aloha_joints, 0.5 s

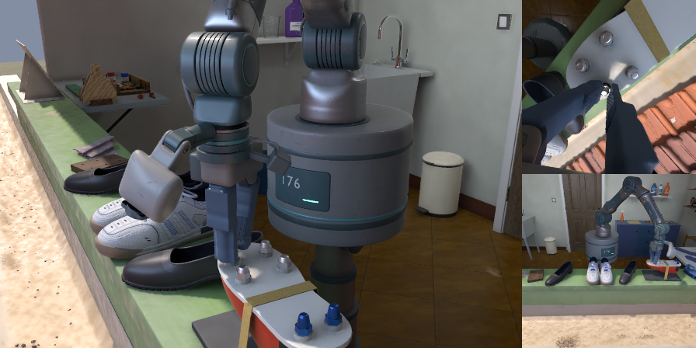R joints -17 43 94 0 43 100, 599 176 145, 0 0 -100, 99 13 0, 12. Torso joints 327. Base. Camera 1060 598 470, -74 -59 -33, -62 79 -1
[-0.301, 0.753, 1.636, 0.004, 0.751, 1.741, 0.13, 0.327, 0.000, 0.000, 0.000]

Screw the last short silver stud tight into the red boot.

[-0.296, 0.750, 1.647, -0.001, 0.750, 2.591, 0.26, 0.327, 0.000, 0.000, 0.000]
